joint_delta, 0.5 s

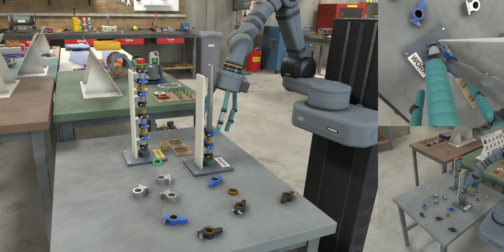R joints 92 -91 16 125 -4 26 -102, 428 -162 147, 29 1 -96, 96 4 29, 96. Torso joints 665. Base. Camera 1031 709 529, -47 -82 -34, -87 49 1

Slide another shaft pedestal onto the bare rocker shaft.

R463411531449383647809460 B500500500
